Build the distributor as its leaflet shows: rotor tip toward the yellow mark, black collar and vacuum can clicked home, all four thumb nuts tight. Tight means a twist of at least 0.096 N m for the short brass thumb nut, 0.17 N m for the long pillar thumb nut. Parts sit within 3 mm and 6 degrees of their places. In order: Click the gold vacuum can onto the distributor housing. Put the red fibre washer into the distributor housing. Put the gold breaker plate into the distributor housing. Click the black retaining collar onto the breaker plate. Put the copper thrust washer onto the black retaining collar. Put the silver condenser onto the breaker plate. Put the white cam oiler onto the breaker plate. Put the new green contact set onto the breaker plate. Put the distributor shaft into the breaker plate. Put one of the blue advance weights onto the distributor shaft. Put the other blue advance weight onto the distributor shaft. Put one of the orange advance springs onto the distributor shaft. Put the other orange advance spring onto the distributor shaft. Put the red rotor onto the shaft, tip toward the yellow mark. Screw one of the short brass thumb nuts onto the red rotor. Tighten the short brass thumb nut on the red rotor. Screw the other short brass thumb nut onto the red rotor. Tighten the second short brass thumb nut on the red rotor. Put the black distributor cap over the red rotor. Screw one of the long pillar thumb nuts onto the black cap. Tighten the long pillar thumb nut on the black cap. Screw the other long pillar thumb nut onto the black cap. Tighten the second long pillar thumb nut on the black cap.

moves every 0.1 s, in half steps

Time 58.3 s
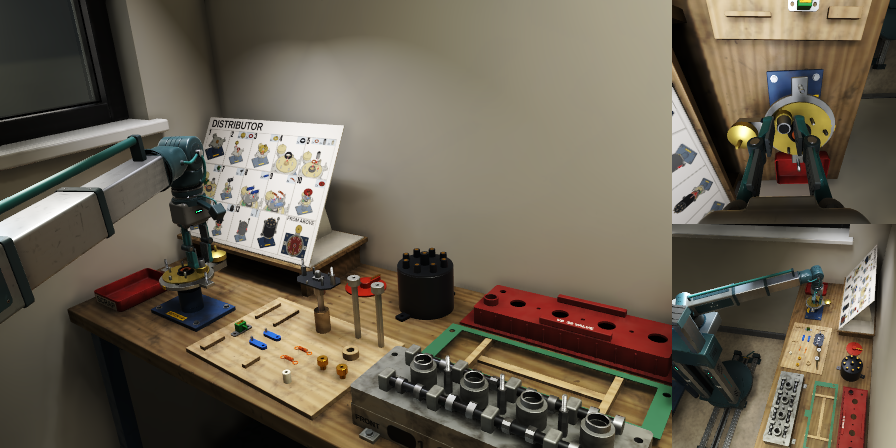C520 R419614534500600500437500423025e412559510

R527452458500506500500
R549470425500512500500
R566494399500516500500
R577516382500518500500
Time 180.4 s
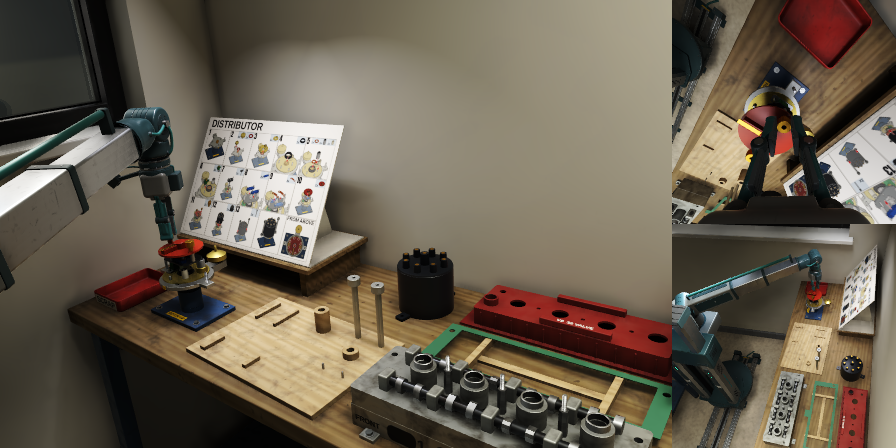C520 R403600540500600500511500599018e398547515

R500502497498664501500
R499502498500664500500
R499502498500664500500
R499502498500658500500
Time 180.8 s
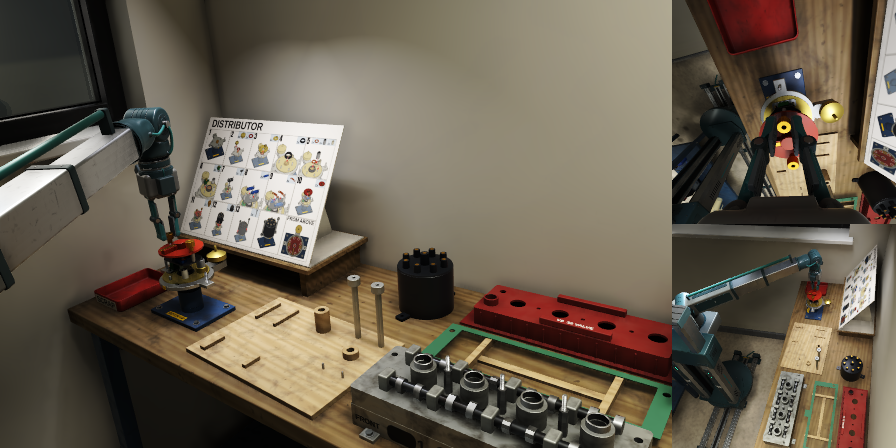C520 R403600540500600501583500556018e398547515

R499502498498616501500
R499502498498568501500
R499502498498530501500
hold
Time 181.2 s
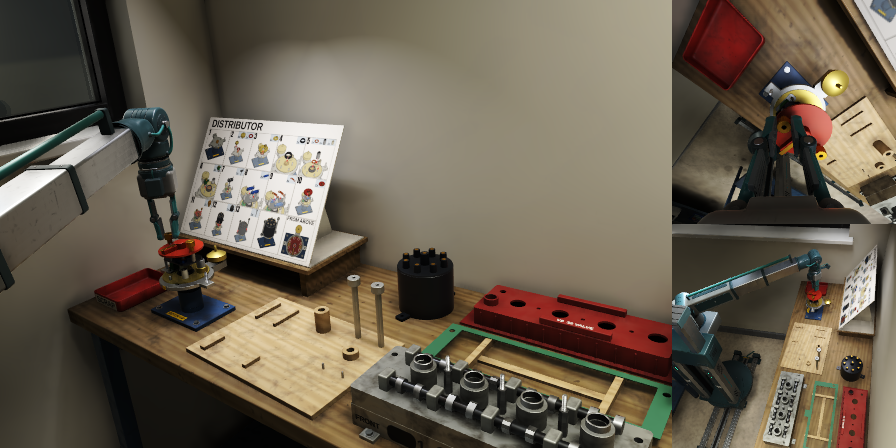C520 R403600540500600501600500509018e398547515

hold
hold
hold
R500498500500450500510
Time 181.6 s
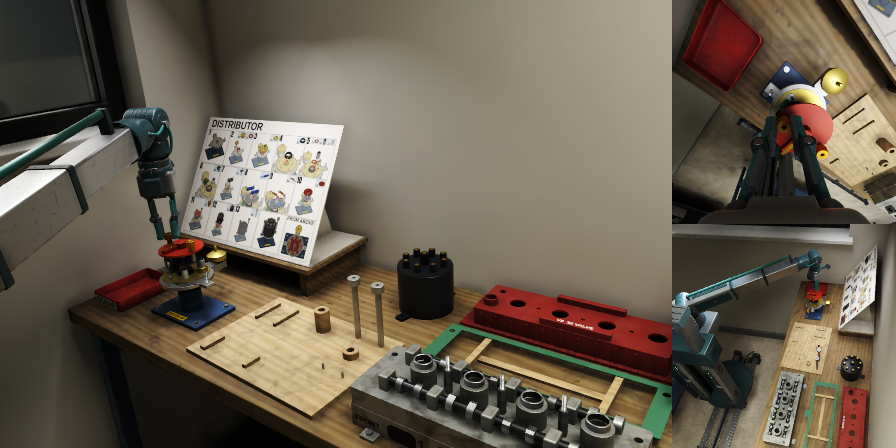C520 R403600540500600501600500507018e398547515

R500494500500402500507
R500494500499362498500
R500494500499346498500
R500496500499340498500
